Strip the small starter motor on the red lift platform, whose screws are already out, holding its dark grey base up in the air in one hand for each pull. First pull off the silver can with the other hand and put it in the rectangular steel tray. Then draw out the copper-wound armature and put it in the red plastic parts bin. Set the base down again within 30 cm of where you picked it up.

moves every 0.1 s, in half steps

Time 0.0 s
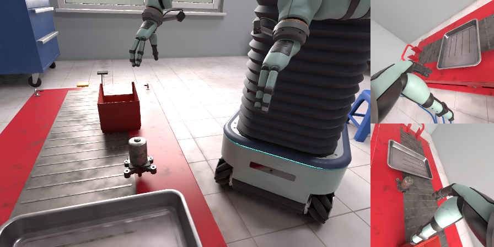C527 R468540434500600500452500412081t513490603i518589604m503590605e508456508 L540541363500600500548500588081t513510603i518411604m503411605e625485385

R502496501 L502498501
R502504501 L502504501e498506484
R503520502e488512497 L502520504e499522476
R502536504503500499500e482522498 L502538504503500499500e501544484
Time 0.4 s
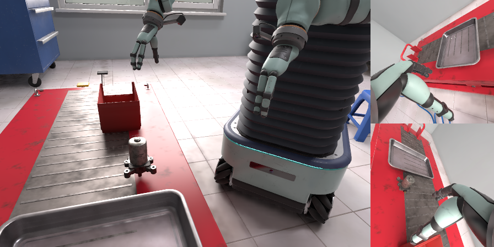C527 R468544435500600501452501412081t513490603i518589604m503590605e507457508 L540545364500600500548499588081t513510603i518411604m503411605e625487382

R502546504e484532495 L502550501e500558493
R502550501e487536494 L502552501e499560497
R502540501e489534495 L502542501e501558498
R501536498e491534496 L503536499e500556493
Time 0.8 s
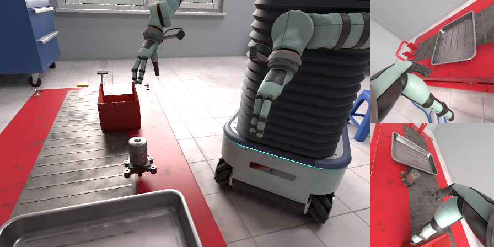C527 R468555435501600502452502412081t513490603i518589604m503590605e504465507 L540556364501600501548498588081t513510603i518411604m503411605e626500381

R501532498e492532495 L501530498e500554478
R498522496497500501500e491526499 L499520497e498554477
R498506496e492514502 L498506496497500501500e498544489
R499496497499500502500e496504502 L498496496
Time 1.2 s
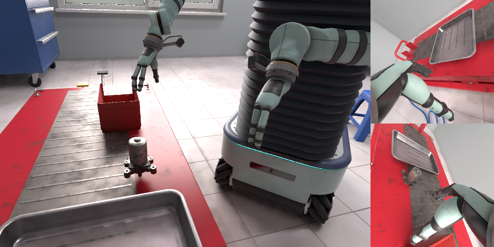C527 R468559434500600501452501412081t513490603i518589604m503590605e503470507 L540560363501600500548499588081t513510603i518411604m503411605e626512378

hold
hold
hold
R499500468500508500500t500501500i500499500m500499500 L504498483513494506500t500499500i500501500m500501500
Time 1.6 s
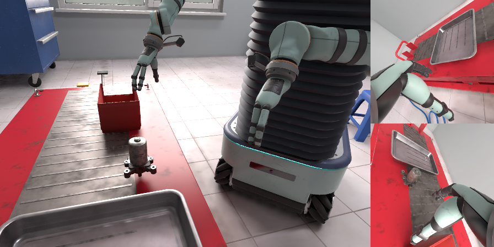C527 R468559433500600501451501413081t513490603i518589604m503590605e503470507 L540560363500600502547499588081t513510603i518411604m503411605e626512378

R499502435500516500500t500505501i500495501m500495500 L505496467524488511500t500497501i500502501
R499504418500520500500t500504501i500495501 L505496460527486513500t500488503i500508502m500506500
R498506412500522500500t500503501i500497501m500499500 L505494460527486513500t500499500i500501500m500501500
R498512412500524500500t500507501i500496501m500499500 L504494462528486511500
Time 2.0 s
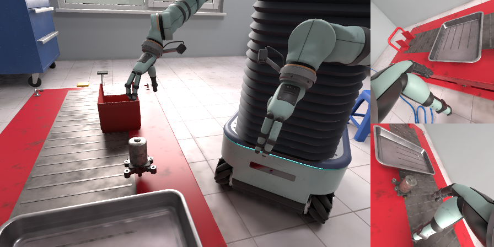C527 R468561415501600500438501421078t513494604i518584606m503586605e511487497 L540559355489597522539484591078t513504605i518416605m504414605e629511374

R498516412499524502500t500501500i500499500m500498500 L504494462528486511500i500496499
R498518412499522502500 L505494460527484513500e510494473
R498522415500522500500 L506496461527484513500
R499524421500520500500t500499500e518548407 L505496463528486511500t500501500
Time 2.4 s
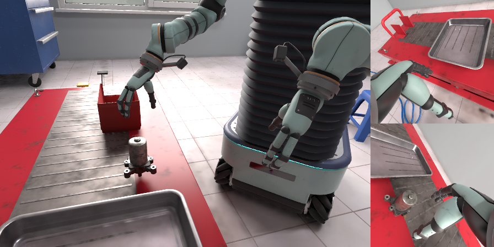C527 R467565398501600500427500432075t513495604i518583605m503584605e519503477 L541558348477590537531471590081t513508604i518412605m503412605e632510369

R498524430501518503500e497534424 L505496463528486511500
R500520442501516503500e485520442 L504496462527486513500
R501516455500512500500e484512456 L504496462527486513500
R499508476500506500500e489506473 L506494461527486513500
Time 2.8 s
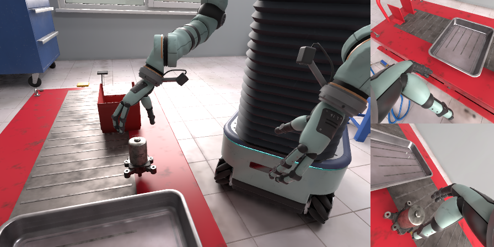C527 R468571385500600500419500441076t513495605i518583605m503584605e518508463 L541558340464577552526454585081t513509604i518412605m503412605e633509364

Re494504491 L505496463527486513500
L505496463527484510500
L504496464525486509500
L503496478516492508500
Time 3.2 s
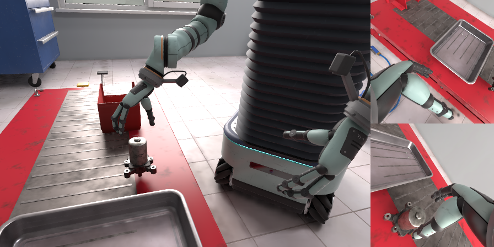C527 R467571384500600500419500442076t513495605i518583605m503584605e518509463 L542557332451562562522440577081t513509604i518412605m503412605e634508359

hold
hold
hold
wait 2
R502494501 L501494503
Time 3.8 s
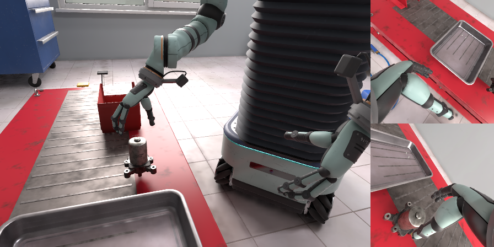C527 R467571384500600500419500442076t513495605i518583605m503584605e518509463 L542557331449559563522439576081t513509604i518412605m503412605e634508359

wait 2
L502498501
hold
R500500500t500502500i500498500m500497500
R500522500t500504501i500497501m500498500
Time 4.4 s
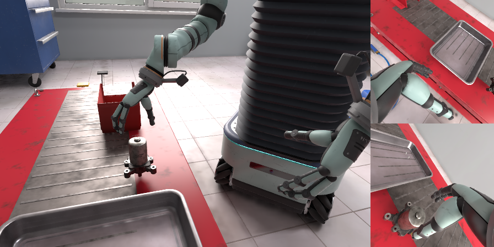C527 R468571384500600500419500442075t513496605i518582605m503583605e518509463 L542556331449559563522439576081t513509604i518412605m503412605e634508359

R500546500t500514501i500491501m500495500
R500554500t500503500i500497500
R500550500499502502500t500500499i500499499m500495500
R500538500t500499499i500500499
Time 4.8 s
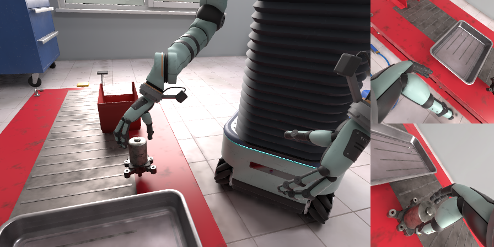C527 R467583383500600500418500442063t513502605i518577606m503578605e517510459 L542556331449559563522439576081t513509604i518412605m503412605e634508359

R501528503500500500500t500500499i500501500m500499500
R501514503t500514500i500491501m500495500
Rt500502500i500498500m500499500
R500496500t500512500i500491500m500495500
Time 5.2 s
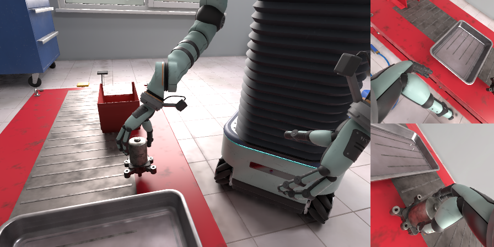C527 R467587384500600500419500442052t513509605i518572606m504574605e517510457 L542556331449559563522439576081t513509604i518412605m503412605e634508359

Rt500500499i500503499m500497500
Rt500502500i500498500m500495500
Rt500497500i500502500m500495500
Ri500501500m500495500
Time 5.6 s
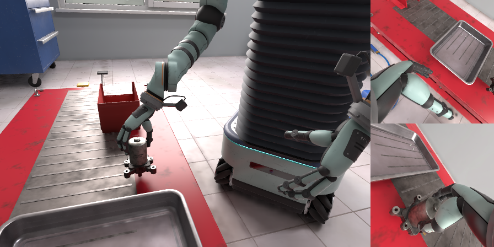C527 R467587384500600500419500442048t513510605i518572606m504569605e517510457 L542556331449559563522439576081t513509604i518412605m503412605e634508359

Rm500495500
Ri500502500m500495500
Rt500507500i500497500m500498500
Rt501522496i499487499m500495498
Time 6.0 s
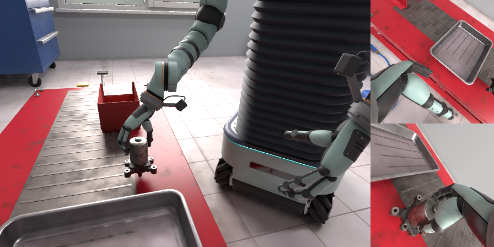C527 R467587384500600500419500442048t513509605i518573606m504566606e517510457 L542556331449559563522439576081t513509604i518412605m503412605e634508359

Rt503535491i499478497m500490497
Rt503535489i499479496m500485496
Rt502536487i500476494m501480494
hold
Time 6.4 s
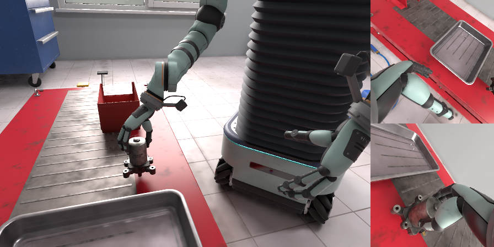C527 R467587384500600500419500442041t514514604i518568605m503567605e517510457 L542556331449559563522439576081t513509604i518412605m503412605e634508359

Rt502533489i499479495m501482495
Rt501526493i499485498m500485497
Rt501527493
hold
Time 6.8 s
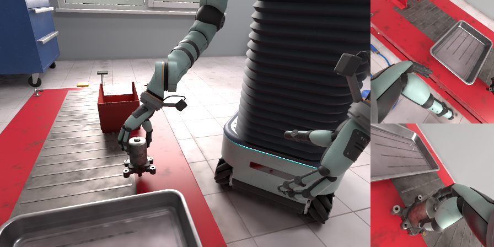C527 R467587384500600500419500442041t514513605i518567605m503566606e517510457 L542556331449559563522439576081t513509604i518412605m503412605e634508359

R502492501m501485496 L501496498502498501500
R500468500498500496500 L500496488513492506500
R501440496495500492500t501529492i499484497 L500496478522488510500
R506418487495500490500t501533490i499482496m501484495e487492523 L501494477526486512500
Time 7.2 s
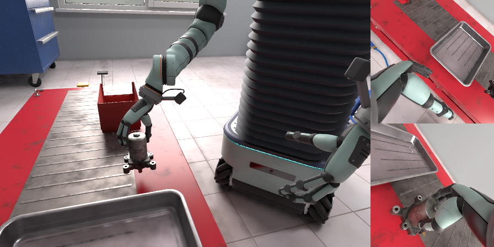C527 R467581383503600499418501442041t514513605i518567606m503566606e516509460 L542556329444551565521433571081t513509604i518412605m503412605e634507358

R513404480494500484500t502536487i499479495m501482494 L501496477527486513500
R517408470489500476500t502538486i499478494 L501496477528486511500
R521424461488500471500 L500496478528486511500
R525438452486500467500i499479495 L499496480526486512500
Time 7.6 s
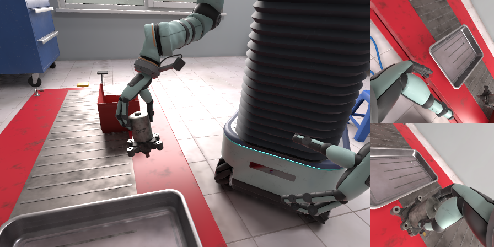C527 R472563377520598493419512442040t513513605i518566605m503566606e514508461 L541555323433531567521421558081t513509604i518412605m503412605e632506355

R528448447485500464500 L497496483526486512500
R532454440485500464500 L497496486528486511500
R536458435485500464500 L496494488528484511500
R537462433485500464500 L495494490526484512500
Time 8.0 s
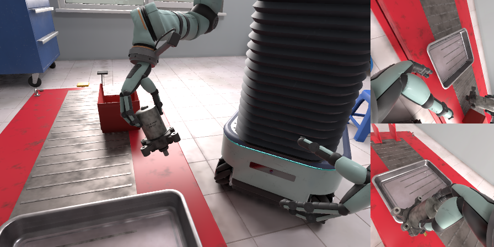C527 R480554364545588484425527440040t512513605i518566605m503566606e511510452 L540554320423510563524413543081t513509604i518412605m503412605e629506354

R537462433485500464500 L494496491526486512500
R536464435484500463500 L491494492527486510500
R534466436484502463500 L489492495527486510500
R537464433485502464500 L487492498526486512500
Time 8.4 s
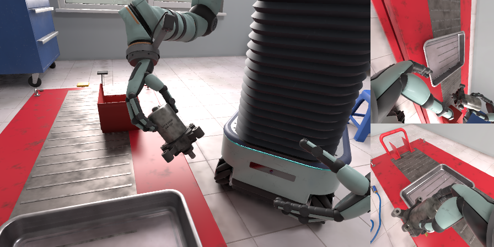C527 R488548351564573476433539437040t512513605i517566605m503566606e509510442 L538553317418493556528408529081t513509604i518412605m503412605e625506354

R540462431484500466500e474492456 L486492500527486513500
R542462429484500466500e474492456 L483490503528486511500
R539464433486500467500e488494449 L483488508527486510500
R533470443488502471500e487492458 L482490512526486512500
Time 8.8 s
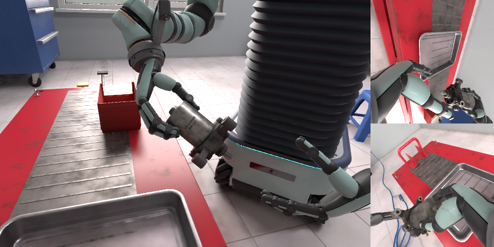C527 R499540334582548470446550433040t511513605i517566605m503566606e506509432 L534551317414472542536407511081t513509604i518412605m503412605e620506355

R526476457491502477500e483490472 L482490512524486511500
R514484478493500488500e487494484 L490492508514492507500
R504492493498500496500 L498496503
hold
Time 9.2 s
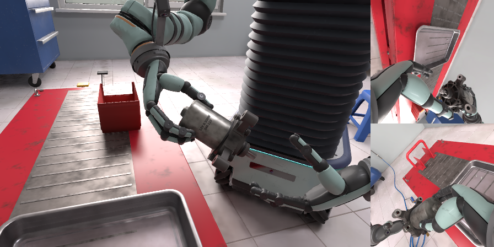C527 R503537328587538468451553431040t511513604i517566605m503567606e504508428 L531550318413462533541409503081t513509604i518412605m503412605e618506357

hold
hold
hold
L503494502
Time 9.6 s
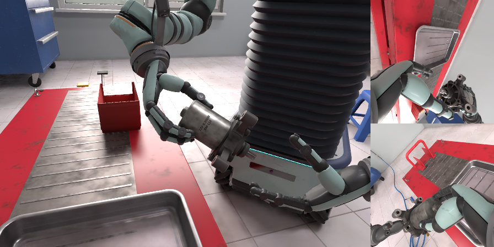C527 R503537328587538468451553431040t511513604i517566605m503567606e504508428 L531550318413462533541409503081t513509604i518412605m503412605e618506357

Rt506537487m501481494
hold
hold
hold
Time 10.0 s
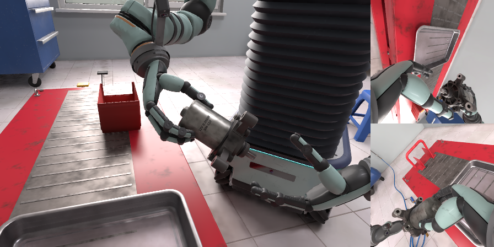C527 R503537328587538468451553431040t512513605i517566605m503566605e504508428 L532550318413462533541409503081t513509604i518412605m503412605e618506357

hold
L475490517507496504500
R501494503498500499500 L450484532513492509500
R501494503 L442478534512492508500
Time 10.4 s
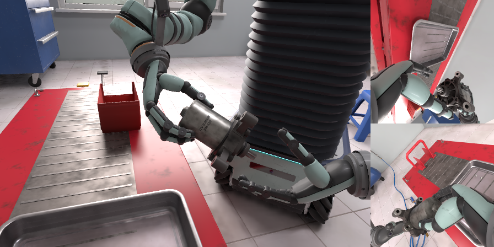C527 R503537328587538468451553431040t513513605i517566605m503566605e504508429 L526548321414458528544410500081t513509604i518412605m503412605e615507359

L444474530507494504500t500498501i500502501m500502500
L455476521
L470480514m500502500
L483486508
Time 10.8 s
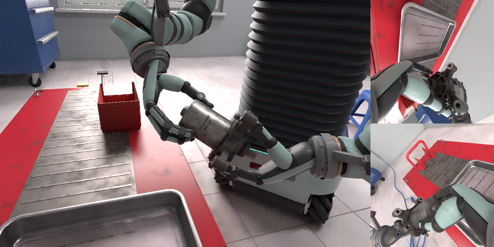C527 R503537328587537468451553431040t513513605i517566605m503566605e504508429 L515544325414455524546411498081t513507604i518414605m504414605e610506362

hold
hold
Lt500497500m500503500
Lt500495500i500503500m500505500
Lt500495500i500503500m500505500
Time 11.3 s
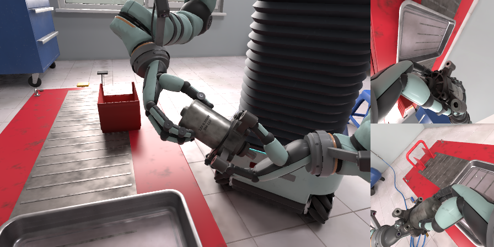C527 R503537328587537468451553431040t513513605i517566605m503566605e504508429 L515544325414455525546411498075t513504605i518416606m504417605e609506362

Lt500496500i500501499m500505500
Lt500496500i500498499m500505500
Lt500496500i500497498m500505500
L502494501502500501500t500495500m500502500
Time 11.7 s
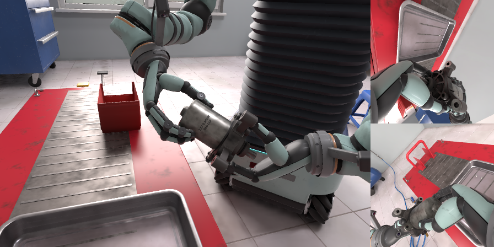C527 R503537328587537468451553431040t513513605i517566605m503566605e504508429 L515544325414455525546411498067t513500605i517420607m503422605e609506362

Lt500480500i500507501m500507500
L502496501t501465496i500517501m500512499
Lt502461494i499520501m500515499
Lt503460493i499519500m501515498
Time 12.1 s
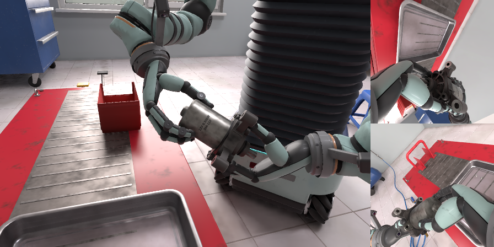C527 R503537328587537468451553431040t513513605i517566605m503566605e504508429 L515544325414455524546411498061t512498605i518426608m503424605e609506362

Lt504460492i499517500m501514498
Rt503537486 Li499516500
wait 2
R493490503t502536487
R484486506t502535488i499480495
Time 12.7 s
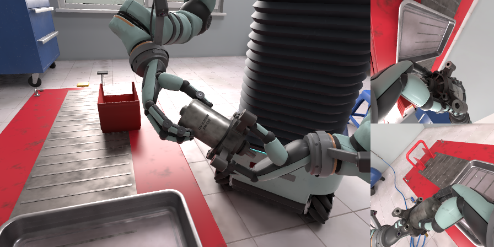C527 R502537328587537468451553431040t513513605i517566605m503566605e503508429 L514544325414455524546411498061t512498605i518426608m503424605e609506362

R475482510
R465476513t502534489i500481496m502482495
R461474515
R457470515
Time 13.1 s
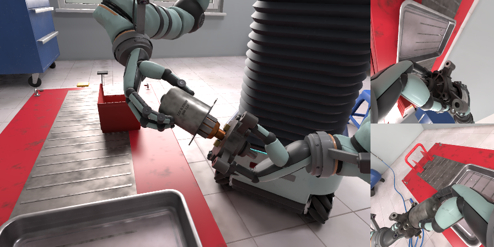C527 R495533331587537467451553431041t513513605i518566605m504566606e499507430 L515544325414455524546411498061t513498605i518426608m503424605e609506362

R457470515
R462474514
R480484508
R495492504
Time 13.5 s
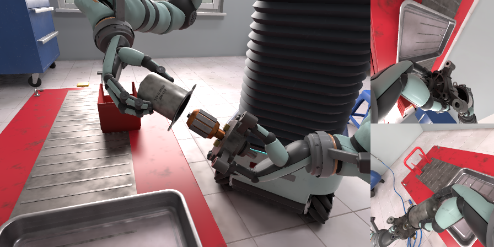C527 R487529333587537467451553431041t512513605i518566605m504566606e493504431 L515544325414455524546411498061t513498605i518426608m503424605e609506362

Rt502533489i499482496m500482494
hold
R499496502t502530491i499483497m501485496
R482494510500498507500t502527493i499486498m501486496
R466496516502494516500t502524494i499488498m501487496
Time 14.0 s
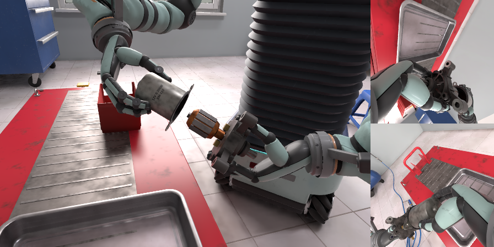C527 R486529333587538468451553431041t512513604i518566605m504566606e492504431 L515544325414455524546411498061t513498605i518426608m503424605e609506362

R476508515504490524500t502522495i498489498
R493520510505486529500t502521495i498490498e500500493
R503530507504486534500t502520496e508504491
R508534505503486535500t501519496i499491499
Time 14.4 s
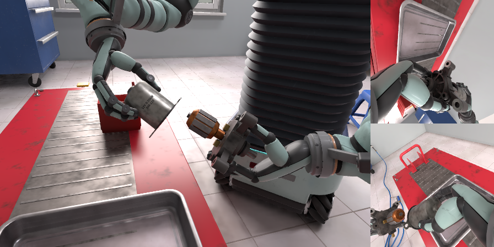C527 R482534336579557477447543427041t513512604i517567605m504566605e491504431 L515544325414455524546411498061t513498605i518426608m503424605e609506362

R510536507504484534500m501488497
R510536507504484534500i500492499
R511538505504486534500t500519497
R513536506505486537500
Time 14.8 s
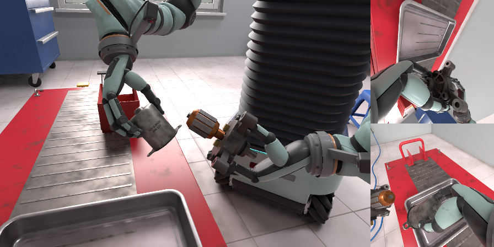C527 R483544337563576487447531421042t513512604i517567605m504566605e493505432 L515544325414455524546411498061t513498605i518426608m503424605e609506362

R512536508505486537500t500518497
R510536507504486534500m500489497
R510536507504484534500i499493499
R511534505504484534500
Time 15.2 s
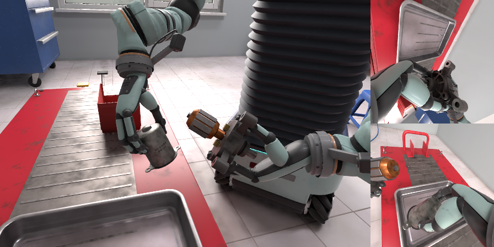C527 R484554339542591495450518416042t512512605i517567605m503566605e496506433 L515544325414455524546411498061t513498605i518426608m503424605e609506362

R511532505504486534500
R509532504504486534500
R508532505504486534500
R510536507504486534500
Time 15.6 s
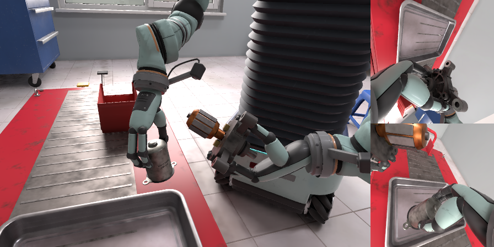C527 R485561340521598500455509411042t512512605i517567605m503566605e499507434 L515544325414455524546411498061t513498605i518426608m503423605e609506362

R510560507503488528500
R509586508501492520500
R506598509502492518500
R505596508502492518500 Lt501460493i498515500
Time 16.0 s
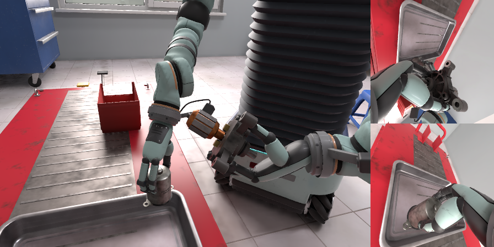C527 R486581342499600503462502407042t513512605i517567605m503566605e503508430 L515544325414455524546411498061t513497605i518426608m503423605e609506362

R502584504501496513500
R502570504500498507500
R501550503
R502534501t501514498i500495500m501492498
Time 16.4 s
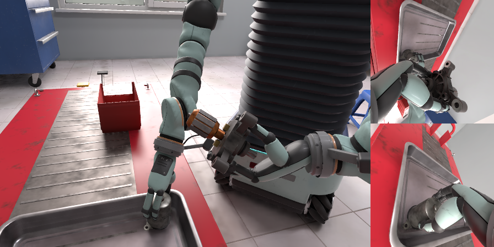C527 R486598342492600503465500406042t513512605i517567605m503566605e507507419 L515544325414455524546411498061t512498605i517425608m503423605e609506362

R502516501t500505500i500498500m500497500
Rt500499500i500501500m500501500
Rt500499500i500501500m500501500
R501498503t500498500i500502500m500502500
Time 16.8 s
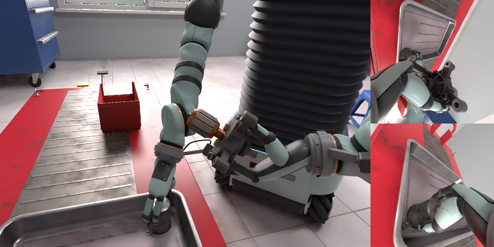C527 R486600342493600503465500406045t512510605i517568605m503568605e508506416 L515544325414455524546411498061t512498605i517425608m503423605e609506362

Rt500498500i500502500m500502500
Rt500494500i500506500m500505500
Rt500492500i500508500m500508500
Ri500505500
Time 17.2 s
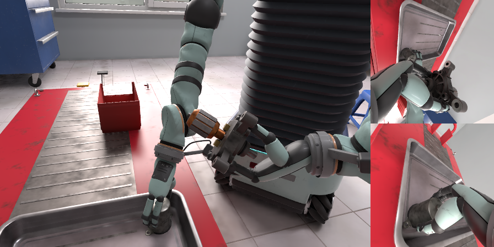C527 R486601342493600503465500406053t512507605i517572605m503571605e508506416 L515544325414455524546411498061t512498605i517425608m503423605e609506362

Rt501497500
hold
hold
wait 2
R501492503
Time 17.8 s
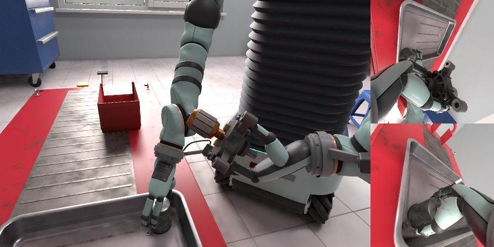C527 R486601342493600503465500406062t513502605i517576605m503577605e508506416 L515544325414455524546411498061t512498605i517425608m503423605e609506362

hold
hold
hold
R500456500t500499500i500501500
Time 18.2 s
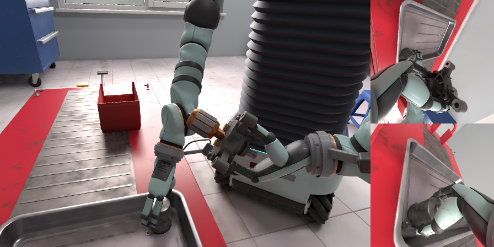C527 R486599342492600503465500407062t513502605i517576605m503577605e508506416 L515544325414455524546411498061t512498605i517425608m503423605e609506362

R500416500502500501500
R503398502
R503394499i500501500e487504549
R503392495503498499500
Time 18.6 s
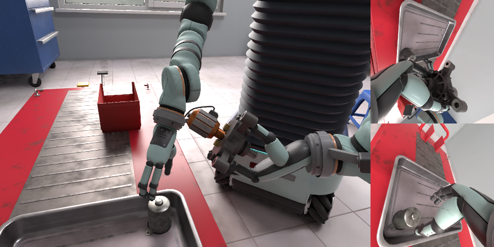C527 R486577342492600504465501406063t513501605i518577605m503577605e505509431 L515544325414455524546411498061t512498605i517425608m503423605e609506362

R505392492504498501500
R507392486505500503500
R510392480508500503500t500502500i500497500m500498500
R511394476508498503500i500498500m500499500
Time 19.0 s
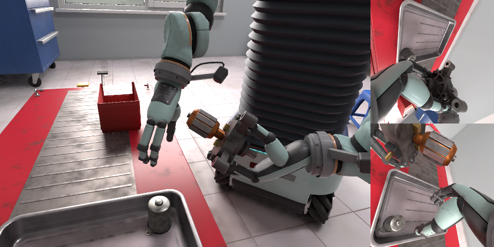C527 R488557339491599507465504406063t513501605i518577605m503576605e506509432 L515544325414455524546411498061t512498605i517425608m503423605e609506362

R511394472508498503500t500508500i500495500m500497499e503494452
R513394473509500504500t500501500i500499500m501500500e487486446
R515394474509500504500t500506500i500495500m500497500e486484441
R522396469509498504500t500498500i500501500m500500501e483478431
